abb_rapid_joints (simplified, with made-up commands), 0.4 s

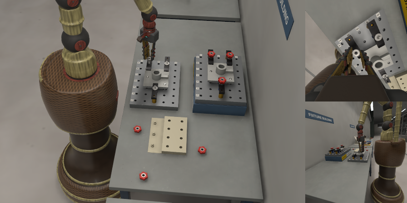R joints -34 2 40 114 0 25 -26, 356 223 128, -1 0 -100, 86 -51 -1, 26. Torso joints 272. Base. Camera 494 -1280 1427, -5 67 -74, 100 8 0
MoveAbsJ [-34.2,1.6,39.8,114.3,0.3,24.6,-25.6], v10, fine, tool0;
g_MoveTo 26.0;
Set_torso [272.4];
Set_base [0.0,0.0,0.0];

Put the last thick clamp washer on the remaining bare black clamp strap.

MoveAbsJ [-34.2,2.0,40.0,114.1,0.2,24.2,-25.4], v10, fine, tool0;
g_MoveTo 17.2;
Set_base [0.1,-0.2,0.0];
